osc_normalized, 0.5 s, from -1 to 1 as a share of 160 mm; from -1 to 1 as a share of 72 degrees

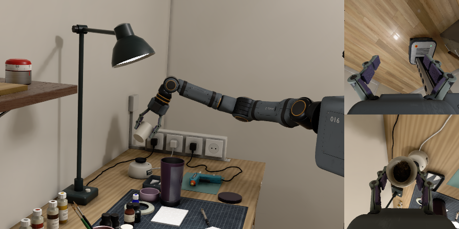R 465 -742 188, 38 -23 -90, -65 62 -44, 62. L 402 336 235, 0 0 -100, 0 -100 0, 106. Camera 1303 909 612, -50 -85 -19, -87 50 6

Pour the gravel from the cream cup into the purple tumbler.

[0.161, 0.590, 0.248, -0.011, 0.031, 0.273, -0.09, 0.000, 0.000, 0.000, 0.000, 0.000, 0.000, -1.00]
